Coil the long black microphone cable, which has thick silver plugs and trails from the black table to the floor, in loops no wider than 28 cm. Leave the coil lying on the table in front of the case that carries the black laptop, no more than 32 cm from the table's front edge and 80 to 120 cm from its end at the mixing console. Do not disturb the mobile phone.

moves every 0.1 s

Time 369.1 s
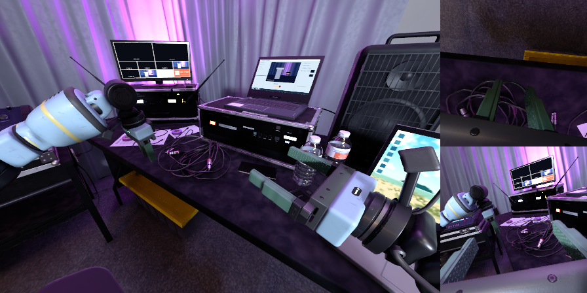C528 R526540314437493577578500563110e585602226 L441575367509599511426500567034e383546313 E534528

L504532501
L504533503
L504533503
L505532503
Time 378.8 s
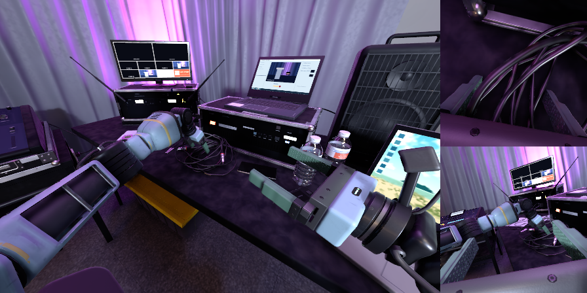C528 R526540314437493577578500563110e585602226 L476598427525590536582500443090e437556335 E534528

L500500500500500500497
hold
L500500500500500500497
hold
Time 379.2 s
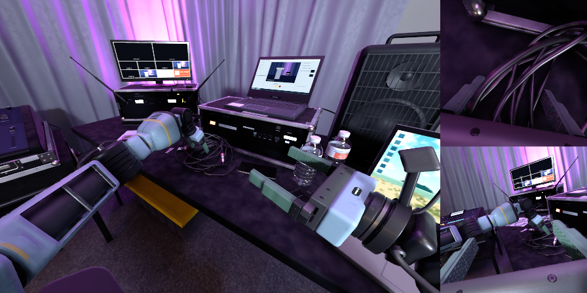C528 R526540314437493577578500563110e585602226 L476598427525590536582500443084e437556335 E534528

L500500500500500500497
hold
L500500500500500500497
hold
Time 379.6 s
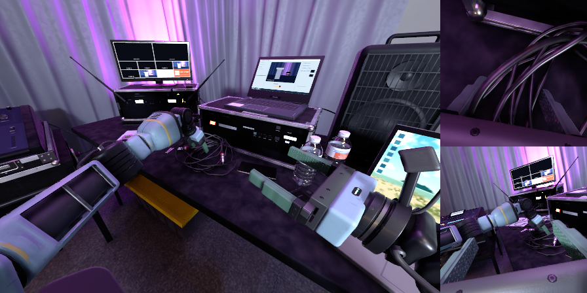C528 R526540314437493577578500563110e585602226 L476598427525590536582500443078e437556335 E534528

L500500500500500500497
hold
L500500500500500500497
hold
